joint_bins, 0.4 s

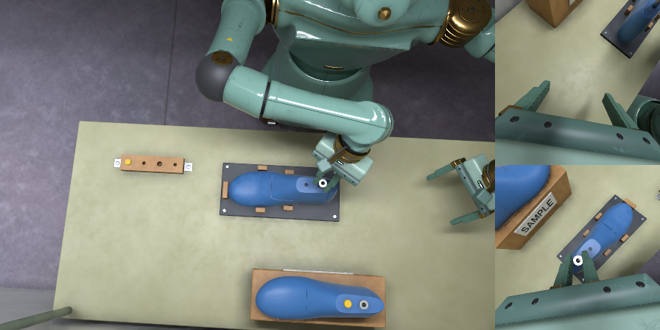R joints 143 12 -96 98 -127 120 73, 566 -40 153, 41 -23 -88, -51 -86 -2, 18. L joints 107 64 -61 112 -109 101 -41, 563 241 118, 26 -43 -87, -86 -51 -1, 100. Torso joints 107. Base. Camera 747 -176 1114, -20 -3 -98, -12 99 -1

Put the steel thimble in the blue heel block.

124 129 127 131 125 126 132 0 128 128 128 128 128 128 128 231 128 128 128 128
